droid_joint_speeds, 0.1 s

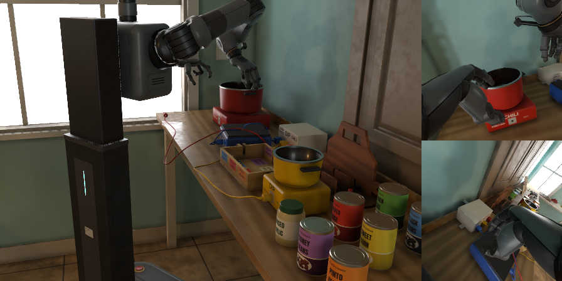R joints 109 43 -112 80 -84 101 -21, 562 -166 242, 16 -11 -98, -29 -95 6, 31, tips 17 23 124, 26 71 124, 6 71 124, -13 40 67. L joints 58 83 -68 116 111 -12 2, 597 142 234, 9 -57 -82, -82 43 -39, 68, tips 17 -4 123, 27 -88 125, 6 -90 124, -13 -40 67. Torso joints 710. Base. Camera -924 -1166 574, 74 60 -31, 64 -77 1

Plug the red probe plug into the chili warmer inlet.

[0.03, 0.00, 0.01, 0.00, 0.01, 0.03, 0.00, 0.67, 0.000, 0.000, 0.000, 0.000, 0.000, 0.000, 0.000, 0.000, 0.000, 0.000, 0.000, 0.000, -0.26, 0.13, -0.09, 0.20, -2.49, 0.28, 2.41, 0.51, 0.000, -0.060, -0.002, -0.003, 0.036, -0.001, 0.000, 0.036, 0.000, 0.000, 0.000, 0.000, -0.014, 0.000, 0.000, 0.00]
